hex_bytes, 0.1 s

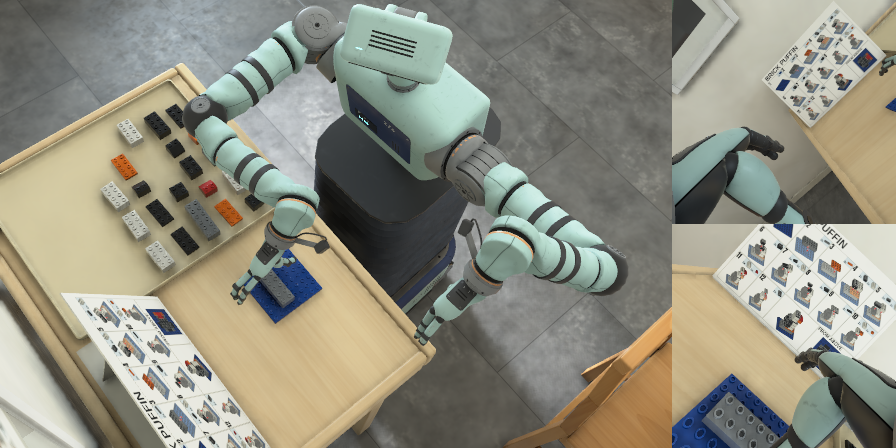R -44 1405 567, 6 99 -8, -77 0 -64, 81, tips 12 -30 90, 18 110 90, 3 110 91. L 260 1175 417, 0 100 0, 72 0 69, 81, tips 13 10 103, 18 -89 104, 3 -90 105. Base. Camera 2324, 6 89 45, 100 -7 0

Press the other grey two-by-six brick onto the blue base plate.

7C880B7F48087FD7C80007FE8448418017A28437FF7B1843800800800800800800000800800800800800800800800800800800800
